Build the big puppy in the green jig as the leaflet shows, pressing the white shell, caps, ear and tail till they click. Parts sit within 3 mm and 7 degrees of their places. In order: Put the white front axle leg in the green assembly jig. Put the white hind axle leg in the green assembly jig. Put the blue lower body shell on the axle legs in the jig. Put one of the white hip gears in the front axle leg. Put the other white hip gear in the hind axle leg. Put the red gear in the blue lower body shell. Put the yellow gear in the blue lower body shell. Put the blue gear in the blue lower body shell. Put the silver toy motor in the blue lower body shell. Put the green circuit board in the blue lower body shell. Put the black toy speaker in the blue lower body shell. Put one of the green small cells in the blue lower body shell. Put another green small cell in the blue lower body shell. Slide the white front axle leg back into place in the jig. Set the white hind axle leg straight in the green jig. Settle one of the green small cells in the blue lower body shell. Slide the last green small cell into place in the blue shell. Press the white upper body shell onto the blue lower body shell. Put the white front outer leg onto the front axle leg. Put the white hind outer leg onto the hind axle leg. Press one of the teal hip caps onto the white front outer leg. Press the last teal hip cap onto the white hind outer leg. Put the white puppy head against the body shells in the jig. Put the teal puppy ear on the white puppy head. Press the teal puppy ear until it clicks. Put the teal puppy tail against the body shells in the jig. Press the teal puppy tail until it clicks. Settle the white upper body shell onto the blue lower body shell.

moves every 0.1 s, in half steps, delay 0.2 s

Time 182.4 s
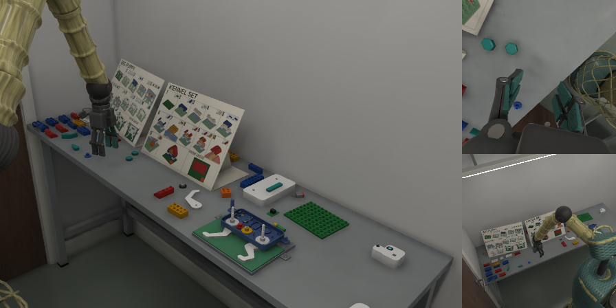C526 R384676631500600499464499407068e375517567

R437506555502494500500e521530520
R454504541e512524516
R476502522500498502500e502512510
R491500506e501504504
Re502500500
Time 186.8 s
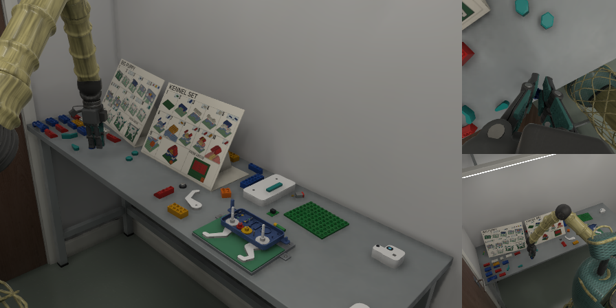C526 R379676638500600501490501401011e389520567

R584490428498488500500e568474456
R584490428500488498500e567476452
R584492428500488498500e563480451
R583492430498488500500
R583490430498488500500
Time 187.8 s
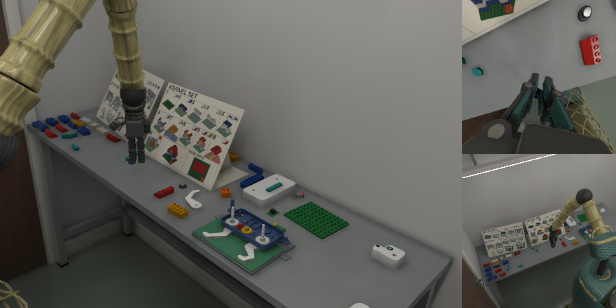C526 R426671599500600501512501401011e425508539

R585490430500488498500e556494428
R583490430498490498500e557496424
R583490430498490498500e554500422
R585492430500488498500
R583492430500488500500
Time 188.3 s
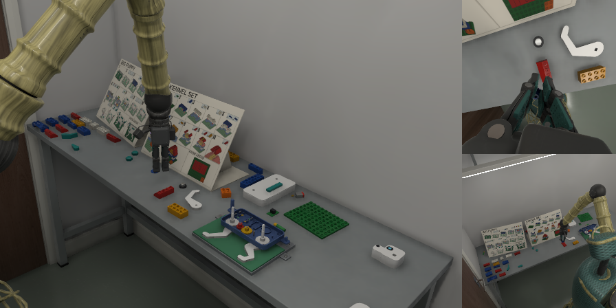C526 R450668579500600500523501403011e443506518

R583490430500488500500
R585490430498488498500e543510410
R585490432498488498500e541514409
R583490432500490498500e535516410
R583490432500490498500
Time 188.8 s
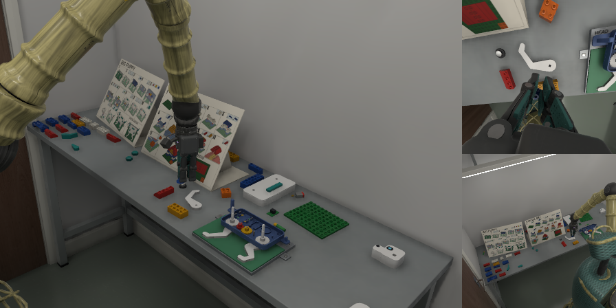C526 R473666559499600500534501406011e457508493

R583490432500488498500
R585490430498488498500e525524412
R585490430498488498500
R587494431500488500500
R585498432500488498500e521532428
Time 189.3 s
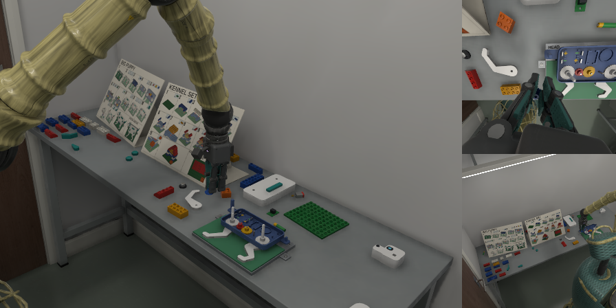C526 R496664540500600500544501410011e466514467

R583504432500490498500e514522452
R578512437500490498500e503504497
R570520445498492498500e505504513
R547532463498494498500e514518509
R526542478500496498500e522528505
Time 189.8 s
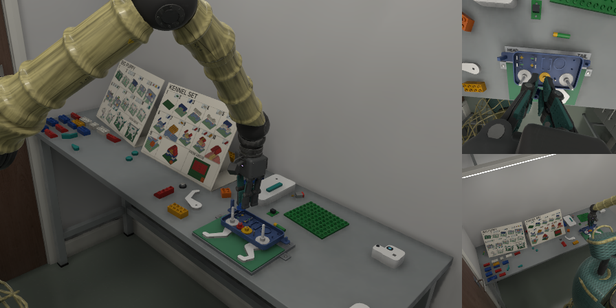C526 R520665520499600501553501415011e471521451

R512542489e519526510
R504534499e514520509
R498518502e508510506
hold
hold
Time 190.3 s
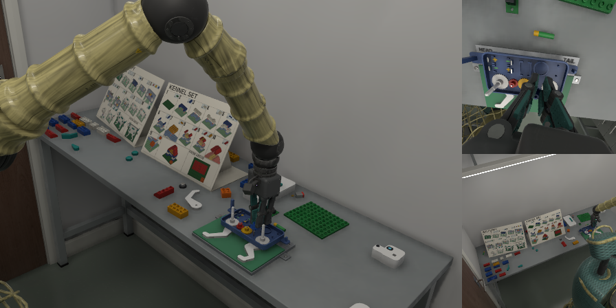C526 R527676514500600500556500417011e476527453

hold
hold
hold
hold
hold
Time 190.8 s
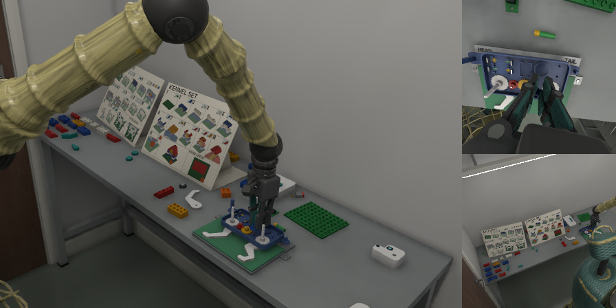C526 R527676515500600500556500417011e475527453

hold
hold
hold
R498498500
R498498500
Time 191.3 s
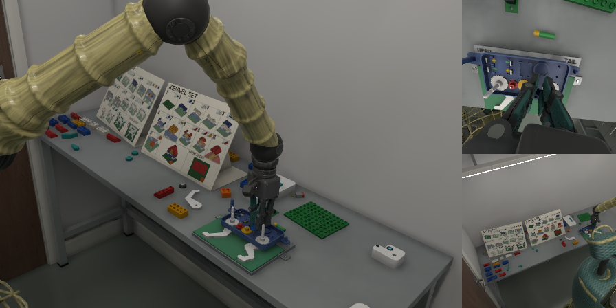C526 R527676515500600500556500417011e476527453

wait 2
R498500500
R498506500
R500510500
R500510500
R498508500
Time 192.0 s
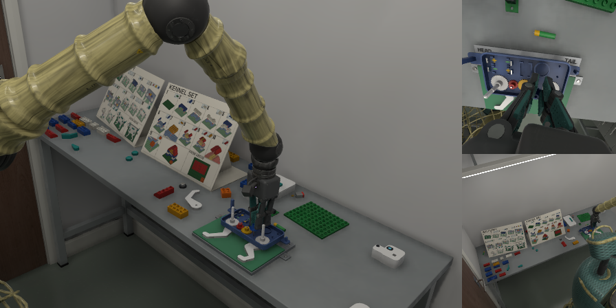C526 R527676515500600500556500417011e476528454

R498508500
R498510500
R498510500
R498510500
R498508500
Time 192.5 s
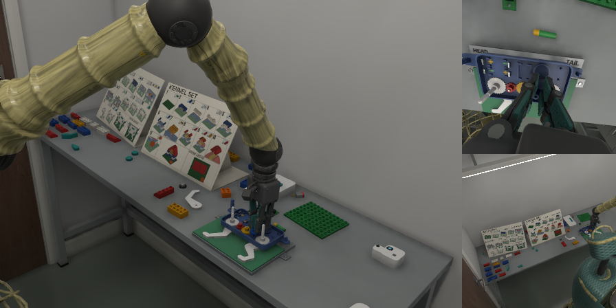C526 R527680515500600500556500417011e477529455

R498508500
R500508500
hold
R498498500
hold
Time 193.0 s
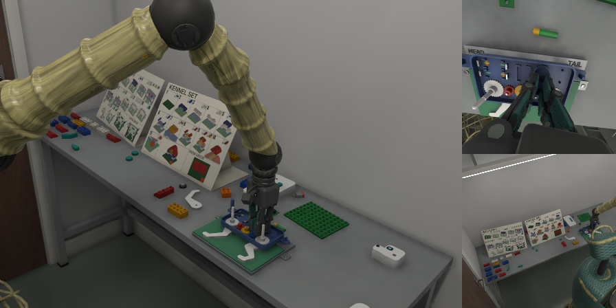C526 R527682515500600500556500417012e478531456

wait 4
R500500500500500500510
R500500500500500500505
hold
R498498500
hold
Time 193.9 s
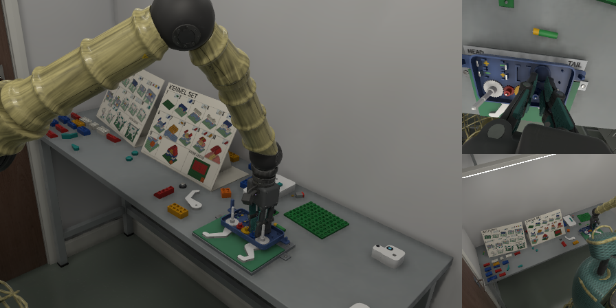C526 R527682515500600500556500417017e478531456

hold
hold
R498468500
R500436500
R501416506e470458476
R503418514498502500509e470460494
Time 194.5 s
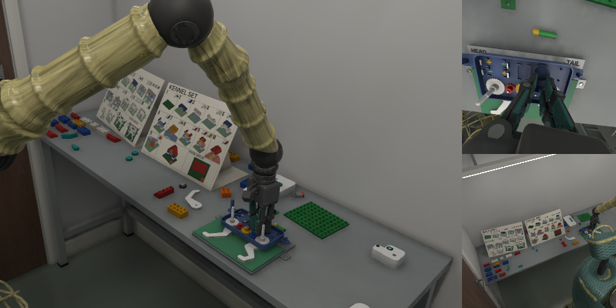C526 R527676515500600500556500417017e475526454

R516446535498506500500e487480523
R532482559500508500519
R546508578500512500500
R557520588500514500509
R558524594500514500500e534550580
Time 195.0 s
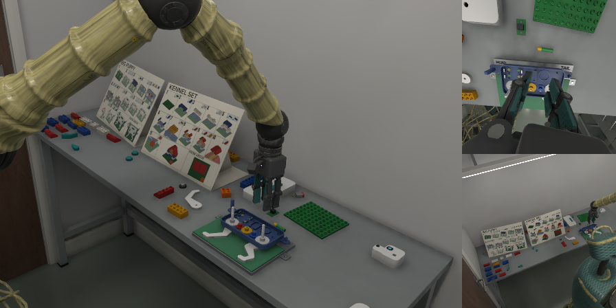C526 R532664524500600500552500415036e472522458

R552522597500514498508e530554579
R550522595502516498500
R552520597502516498508
R555520598502514498500
R554522596502514498507
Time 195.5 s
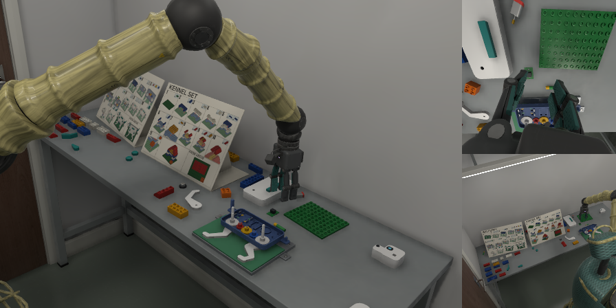C526 R548671549499600499539500408056e480536481

R552524587502514498500
R549522579502514498503e509570570
R537516563502510498500
R525508546502506498500
R514502526
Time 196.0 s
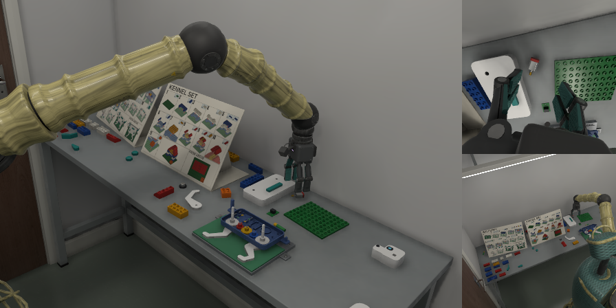C526 R561677573499600499527499404072e484554504

R504500507502502500500
hold
hold
hold
hold
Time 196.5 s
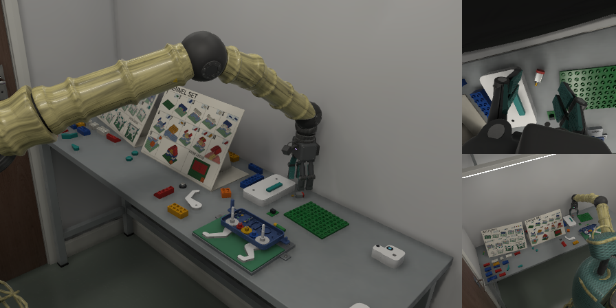C526 R564678578499600500525500403072e484560510

hold
hold
hold
R498506500500500498479
R500514502500500498460
R500516502500500500460
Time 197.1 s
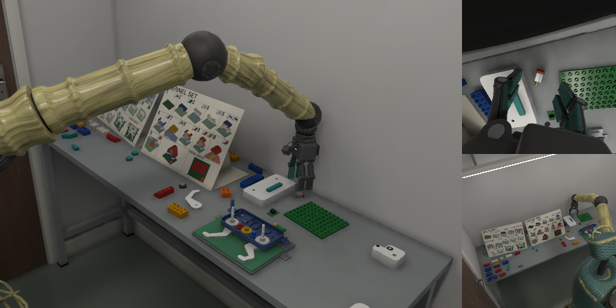C526 R564678578500600500525500403072e484560510

R500514502500500500470
R500516500
R498514502
R498508502
hold
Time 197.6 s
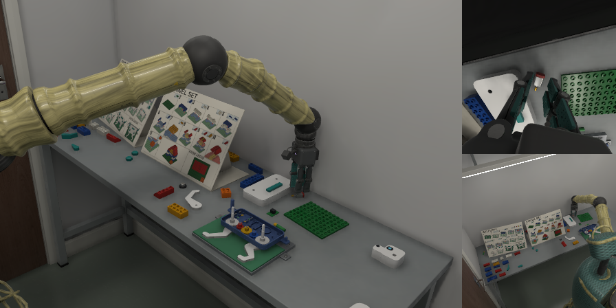C526 R564683578500600500525500403030e485564512

hold
hold
R498500498
R498506498
R498510500
R498510500
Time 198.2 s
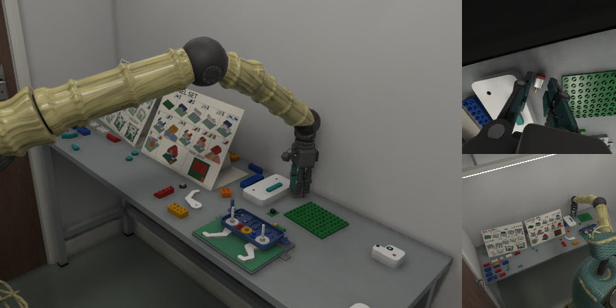C526 R564684578500600500525500403030e485564512

R498510500
R498508500
R498508500
R498510500
R500508500
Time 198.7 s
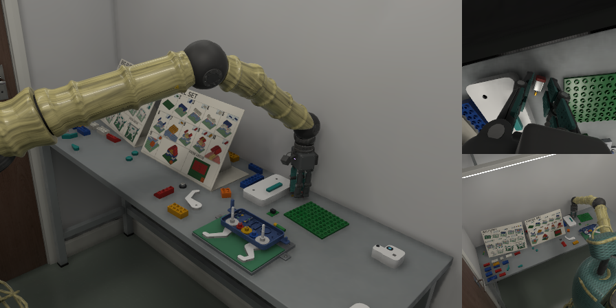C526 R564687578500600500525500403030e485566513

hold
hold
hold
R498498500500500500480
hold
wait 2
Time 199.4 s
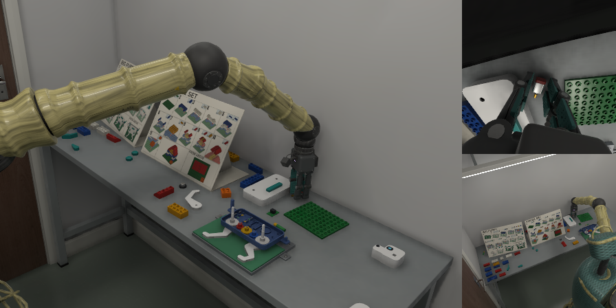C526 R564688578500600500525500403027e485567513

hold
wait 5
R498474500
R495450497
R484442483500494500500
R471450463500490500500
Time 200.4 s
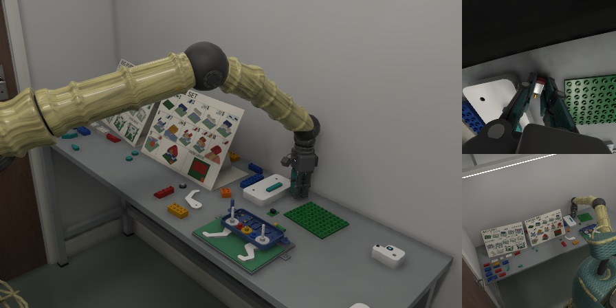C526 R565687578500600500525500403020e485566513

R458462442500484500500e499432431
R447476426500480502500
R439486419500478502500
R437490418498478502500
R437492418498478500500
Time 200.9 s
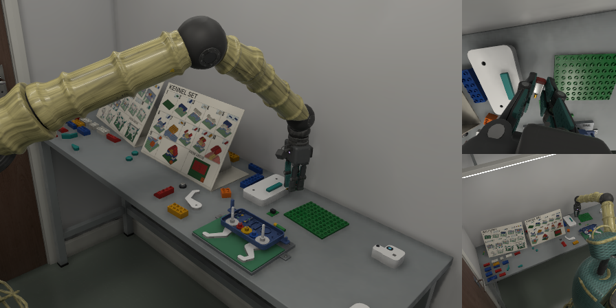C526 R556676567501600501536500407020e484549497

R438492417498478500500e489456423
R438492417498478502500
R440494417498478502500
R441494421498478500500
R445494428498480500500e483470440
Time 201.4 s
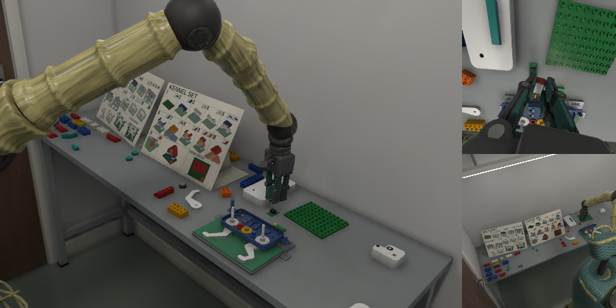C526 R538674542500600501556501417020e479532472

R454496441498484500500e486478448
R465500453498488502500
R478508468498492502500
R488518482498494500500
R494524491
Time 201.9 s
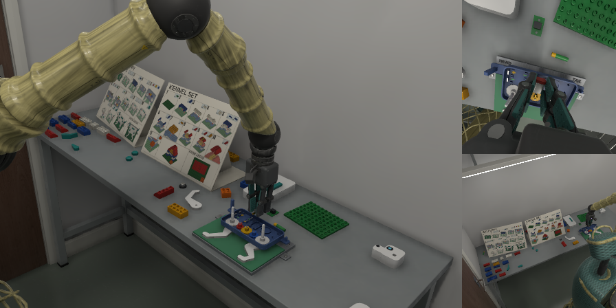C526 R526673526500600501568500426020e476527461

R495524497
R498514500
hold
hold
hold
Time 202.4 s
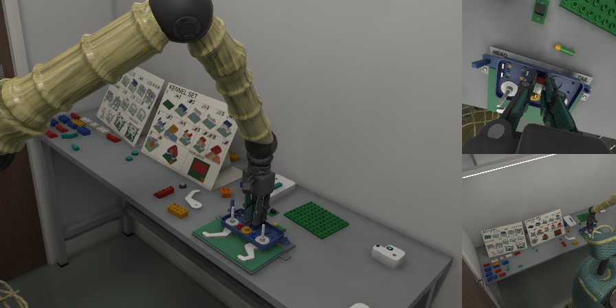C526 R524679524500600500570500428020e477528461

hold
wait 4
R498502500
R498506500
R500508500
R500508500
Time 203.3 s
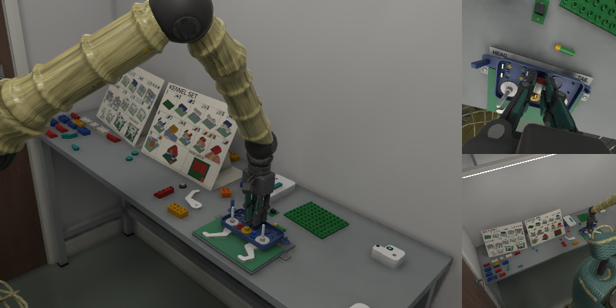C526 R524679524500600500569500428020e477529462

R498510500
R498510500
R498510502
hold
R498498500
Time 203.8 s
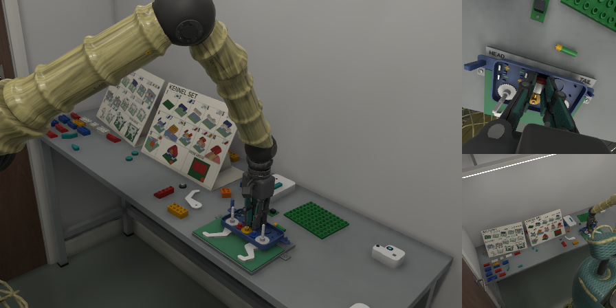C526 R524682524500600500569500428020e478530463

hold
hold
hold
hold
hold
R500500500500500500510
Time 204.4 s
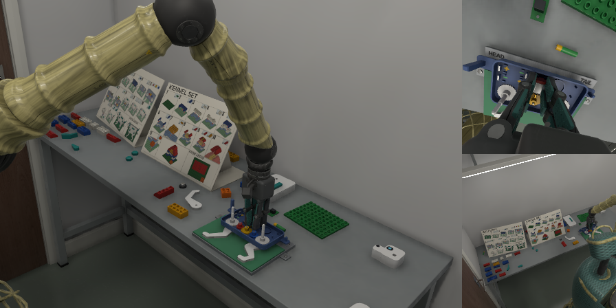C526 R524682524500600500569500428020e478530463

R500498500500500500509
hold
R498498500
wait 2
R501478504500506500500
R504458507500514500511
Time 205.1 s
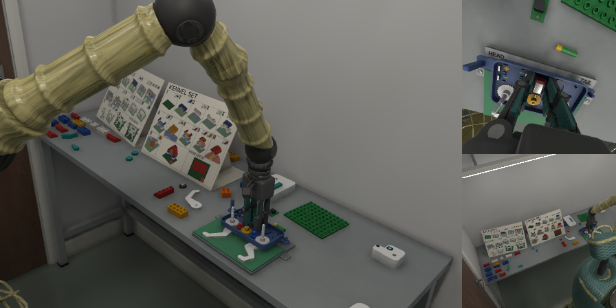C526 R524682524500600500569500428029e478530463

R511456520500530500500
R515470531500548500523
R521484538500556500500e493490553
R523494538500560500509e497498558
R525500537500562500500e496502564
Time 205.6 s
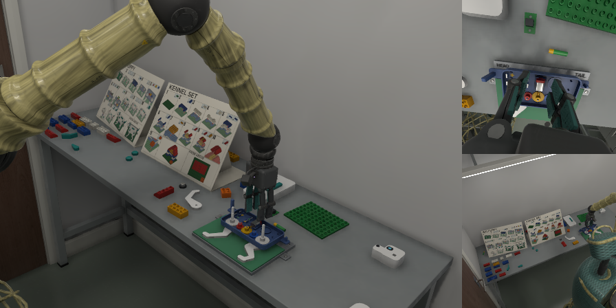C526 R527674529500600500547500412052e475525470

R523502538500562500507e494504565
R521502540500560498500e494506565
R521504538500560498500e494508565
R523506538500560500500e494512565
R523508538500560500504e494516565
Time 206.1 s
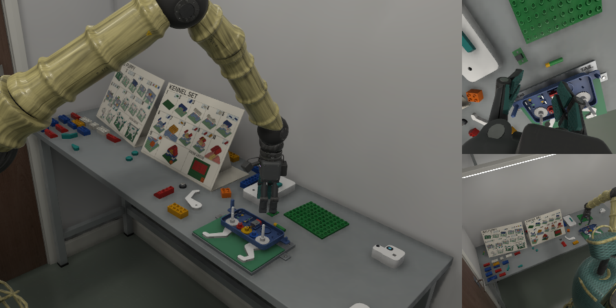C526 R533674538500600500496500400068e474526485

R521510538500558498500e495516561
R518508535500554498500e494516555
R514504528502542500500
R510504518502530500500
R506502509500516498500
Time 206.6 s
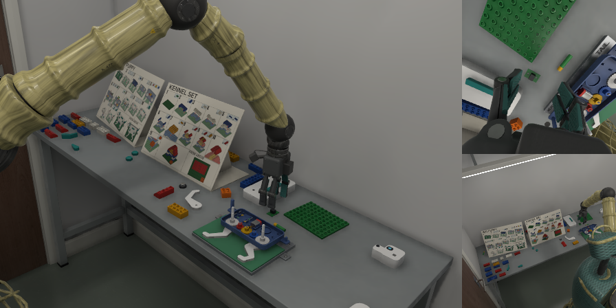C526 R540677550500600499440499420072e472531504

hold
hold
hold
hold
hold
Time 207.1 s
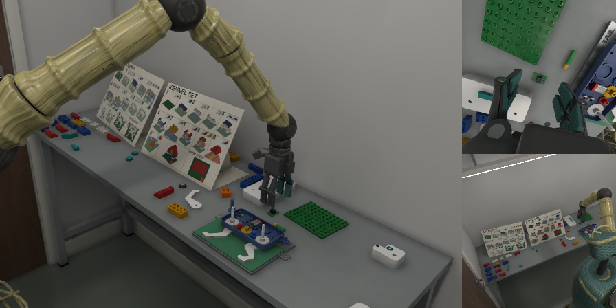C526 R541677552500600500432500427072e471532507

hold
hold
R491506506500502500477
R487514513500506500460
R485516516500506500460
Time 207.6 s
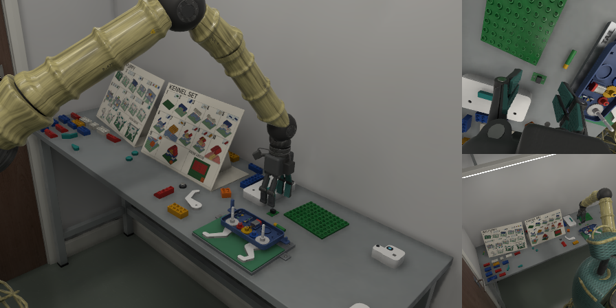C526 R541678552500600500431500427070e471532507

R487516513500504500471
R490522508500504500500
R493528506
R497530503
R498524500
